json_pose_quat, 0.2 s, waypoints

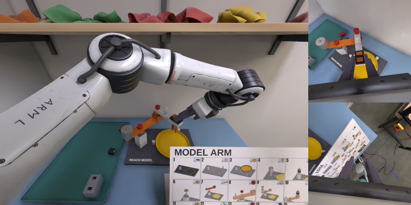R 334 -299 323, 0 0 -100, -65 -76 1, 40. L 530 35 226, 29 55 -78, 88 -48 -2, 31. Base. Camera 155 29 530, 80 27 -54, 32 -95 0
{"right": {"position": [0.334, -0.299, 0.323], "rotation": [0.003, 0.939, -0.344, -0.001], "gripper": 0.040}, "left": {"position": [0.530, 0.035, 0.226], "rotation": [0.176, -0.813, -0.479, -0.280], "gripper": 0.031}, "base": [0.000, 0.000, 0.000]}

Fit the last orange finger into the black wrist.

{"left": {"position": [0.531, 0.036, 0.229], "rotation": [0.175, -0.813, -0.479, -0.279], "gripper": 0.036}}
